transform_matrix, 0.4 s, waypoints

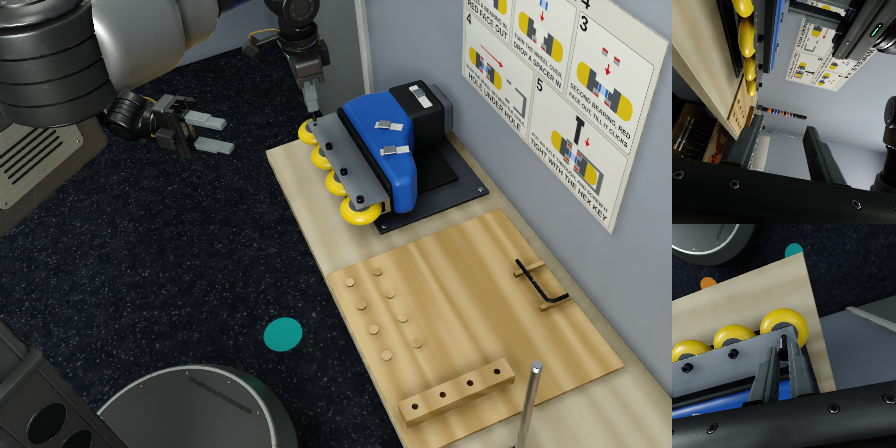R 566 -126 870, 0 0 -100, 68 73 0, 12. L 409 -39 882, 13 -99 0, 0 0 100, 46. Camera -185 -747 1605, 52 43 -74, 51 -85 -13
right matrix: -0.730 0.684 -0.004 0.566 0.684 0.730 -0.002 -0.126 0.001 -0.004 -1.000 0.870; gripper: 0.012
left matrix: 0.992 0.000 0.128 0.409 0.128 -0.001 -0.992 -0.039 0.000 1.000 -0.001 0.882; gripper: 0.046

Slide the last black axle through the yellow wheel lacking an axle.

right matrix: -0.730 0.684 -0.002 0.567 0.684 0.730 -0.002 -0.126 0.000 -0.003 -1.000 0.860; gripper: 0.000
